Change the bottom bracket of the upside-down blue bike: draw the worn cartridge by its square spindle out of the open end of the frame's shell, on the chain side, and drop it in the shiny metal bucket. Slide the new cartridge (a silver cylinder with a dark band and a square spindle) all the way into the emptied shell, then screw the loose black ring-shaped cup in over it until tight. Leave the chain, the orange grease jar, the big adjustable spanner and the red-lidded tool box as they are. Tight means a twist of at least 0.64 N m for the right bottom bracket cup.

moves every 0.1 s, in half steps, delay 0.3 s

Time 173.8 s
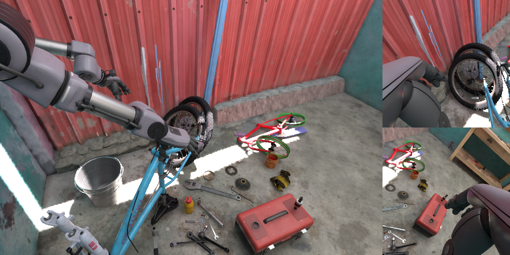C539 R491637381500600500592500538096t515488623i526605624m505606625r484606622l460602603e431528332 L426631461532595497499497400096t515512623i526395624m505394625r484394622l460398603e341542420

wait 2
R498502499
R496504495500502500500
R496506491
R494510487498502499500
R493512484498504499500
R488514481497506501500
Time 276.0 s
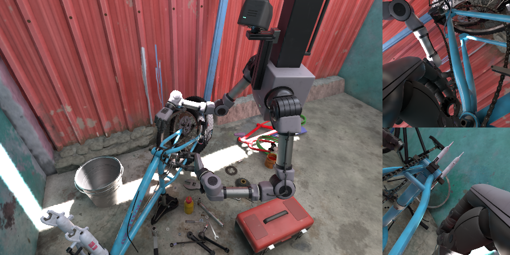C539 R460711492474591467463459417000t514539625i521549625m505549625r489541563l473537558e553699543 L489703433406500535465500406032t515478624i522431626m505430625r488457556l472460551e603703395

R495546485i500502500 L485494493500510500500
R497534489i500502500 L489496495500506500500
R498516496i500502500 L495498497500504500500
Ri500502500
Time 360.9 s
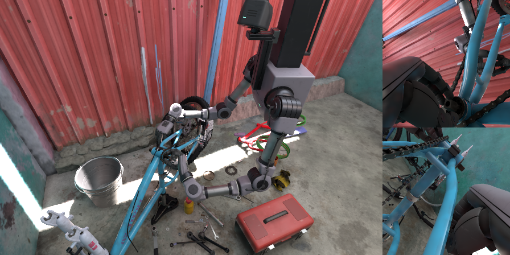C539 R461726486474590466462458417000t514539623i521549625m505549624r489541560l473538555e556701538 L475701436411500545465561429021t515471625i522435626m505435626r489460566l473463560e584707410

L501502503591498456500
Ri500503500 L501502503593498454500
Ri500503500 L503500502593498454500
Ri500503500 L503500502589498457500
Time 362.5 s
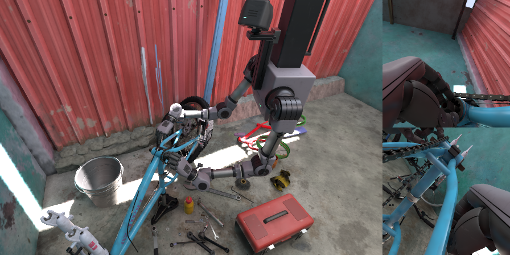C539 R461726486474590466462458418000t513539623i521549625m505549624r489541560l473538555e556700538 L474701436410500544506599513020t516471624i522434626m505437624r489460566l473463560e593712434

Ri500503500 L483500508399502548500t499500500
Ri500503500 L483500508399500548500i500501500m500496503
Ri500503500 L481500507402500547500
Ri500503500 L481500507401500549500i500502500
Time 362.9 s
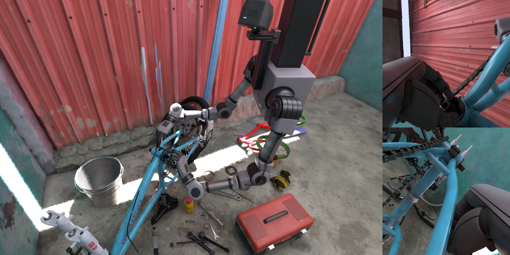C539 R461726486474590466462458418000t513539623i521549625m505549624r489541560l473538555e556700538 L474701437410500544472577443020t516471624i522435625m505437624r489460566l473463560e585709418

Ri500503500 L481500507399500548500t499500500m500495504
Ri500503500 L481498507399500548500
Ri500503500 L482498505401500549500
Ri500503500 L481498504401500549500t499499500m500493505
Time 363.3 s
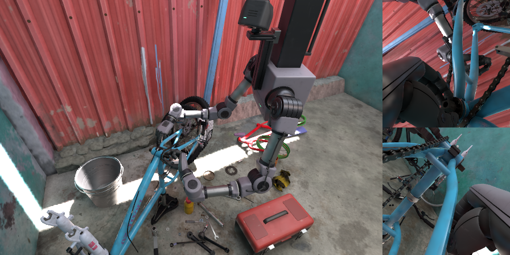C539 R461726486474590466462458418000t514539623i521549625m505549624r489541560l473538555e556700538 L474702437410500544456506410020t515471624i522435625m505437624r489460566l473463560e582705404

Ri500503500 L480498506403500550500
Ri500503500 L481496507400500550500i500500501m500492505
Ri500503500 L481496507400500550500m500491505
Ri500503500 L481496507404500548500t499498500i500499501
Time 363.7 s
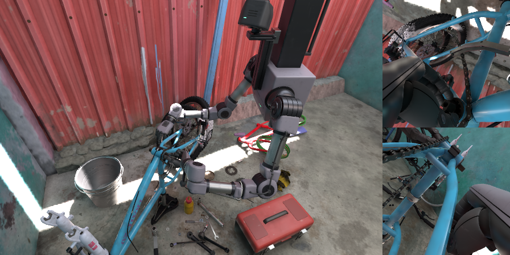C539 R461726486474590466462458418000t514539623i521549625m505549624r489541560l473538555e556700538 L474702437411501545467431435020t515472624i522436625m505438624r489460566l473463560e584701395

Ri500503500 L481494507403498550500m500490505
Ri500503500 L480494509405498549500i500498500m500489505
Ri500503500 L480494509439500533500t500498499m500489505
Ri500503500 L480494509478500512500i500498500m500488505
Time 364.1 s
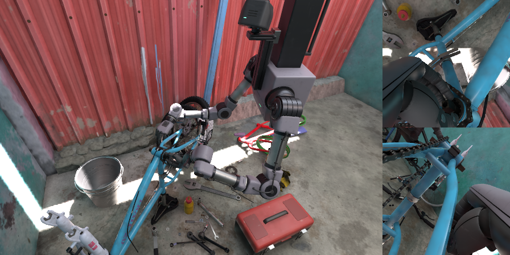C539 R461726485474590466462458418000t513539623i521548625m505549624r489541560l473538555e556700538 L474702436411501545505401511019t514472625i522437626m505438625r489460566l473463560e589703397

Ri500503500 L481494507m500488505
Ri500503500 Lm500487505
Ri500503500 Lm500487505
Ri500503500 L491496504
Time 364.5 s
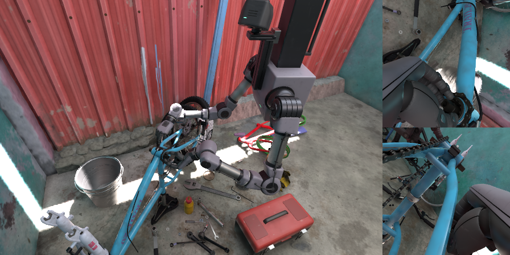C539 R461726486474590466462458418000t514539623i521549625m505549624r489541560l473538555e556700538 L474702437411502545517409538020t515471624i522435625m505437625r489460566l473463560e592706403

Ri500503500 L501496498503500502500i500499500m500486505
Ri500503500 L502498497515500495500
Ri500503500 L499500497533498485500t500501501i500501500
Ri500503500 L500500500560498472500m500504499
Ri500502500 L503502499582500459500m500510497
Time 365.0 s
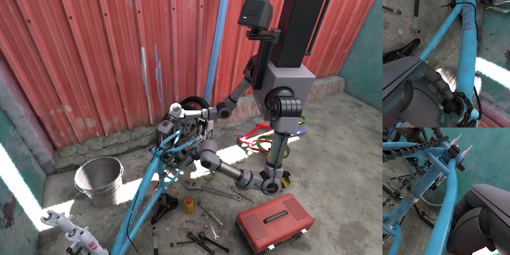C539 R461726486474590466462458417000t514539623i521549625m505549624r489541560l473538555e556701538 L475701436411501545517408535023t515470624i522434626m505430628r489460566l473463560e593705400

Ri500502500 L501500498590502455500m500510496
L499500497593502454500m500506497
Ri500503500 L501500498593500454500
Ri500503500 L501500498594500455500m500503499
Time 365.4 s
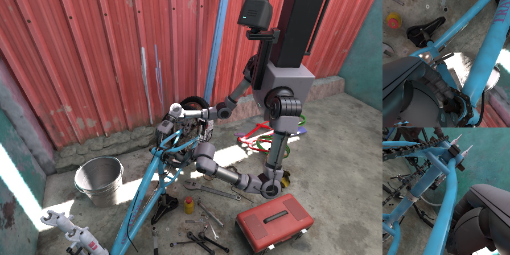C539 R461726486474590466462458417000t514539623i521549625m505549624r489541560l473538555e556701538 L475702437410500544493401487023t514471625i522435626m505431627r489460566l473463560e588700392

Ri500503500 L501500498594500455500
Ri500503500 L500502500593500454500
Ri500503500 L500502500594498455500
Ri500503500 L502500501594498455500
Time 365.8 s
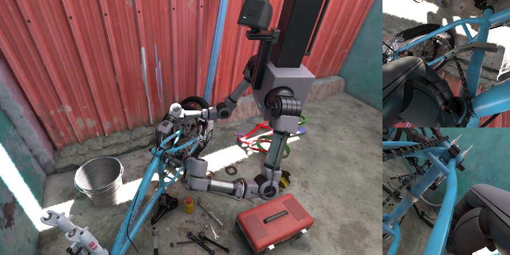C539 R461726486474590466462458417000t514539623i521549625m505549624r489541560l473538555e556701538 L475701436410501544464440428021t514471625i522435626m505435625r489460566l473463560e585701394

Ri500503500 L503502502593500454500
Ri500503500 L501502503593500454500
Ri500503500 L499502502591498456500
Ri500503500 L502502501591498456500
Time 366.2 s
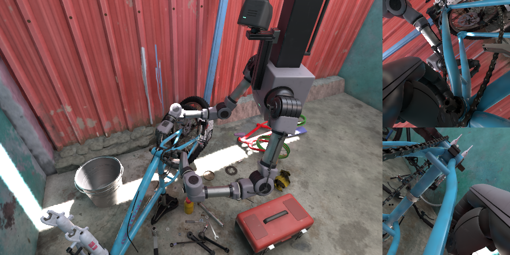C539 R461726486474590466462458417000t514539623i521549625m505549624r489541560l473538555e556701538 L475701436410501544456516412021t514471625i522435626m505436625r489460566l473463560e583705404

Ri500503500 L503502502593498454500
Ri500503500 L503502502593498454500
Ri500503500 L501502503593498454500
Ri500503500 L502502501591498456500
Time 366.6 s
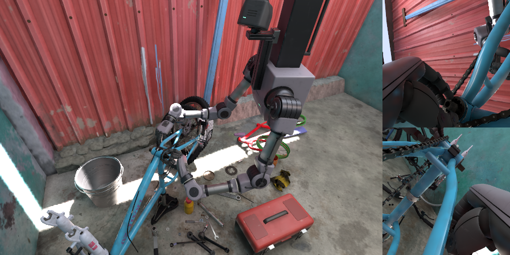C539 R460726486474590466462458417000t514539623i521549625m505549624r489541560l473538555e556701538 L474701436411500545474581448021t514471625i522435626m505436625r489460566l473463560e586709417

Ri500502500 L503500502591498456500
L503500502589498457500
L503500502559498471500
Ri500503500
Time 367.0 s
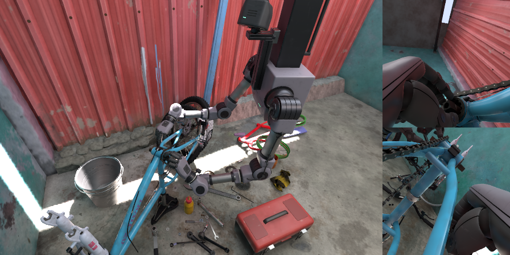C539 R460726486474590466462458417000t514539623i521549625m505549624r489541560l473538555e556701538 L474701436411500545507599514021t514471625i522435626m505436625r489460566l473463560e595712433

Ri500503500 L496498500
Ri500503500 L489498503
Ri500503500 L487498506500500500500
Ri500503500 L485500509494500501500m500499501
